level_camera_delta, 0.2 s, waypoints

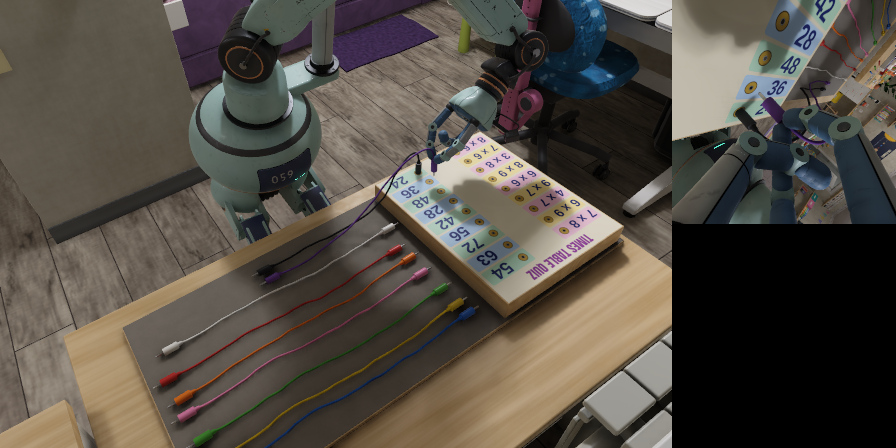R 156 668 814, -64 63 -44, -53 -78 -34, 14, tips 0 29 102, 8 3 144, -8 2 145. Base. Camera 780, -5 72 69, 100 7 0

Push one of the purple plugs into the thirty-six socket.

R500505500503498503486t500500501i487499494m511499495 B500499500
